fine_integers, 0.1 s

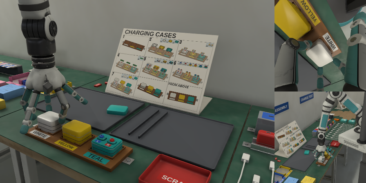R 323 267 55, 0 0 -100, -37 93 0, 79, tips 0 -48 147, 110 -36 132, 28 39 147, -28 39 147, -111 -36 131. Base. Camera 136 -395 370, 57 74 -35, 79 -61 2
32258,26705,5452,5862,-30832,50,7948,0,-4777,14708,10962,-3560,13221,2755,3881,14663,-2826,3863,14674,-11137,-3615,13058,0,0,0

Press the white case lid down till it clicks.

32248,26696,5909,5861,-30831,49,7999,0,-4782,14709,11320,-3658,12918,2752,3915,14664,-2855,3855,14676,-11331,-3665,12864,10,15,2
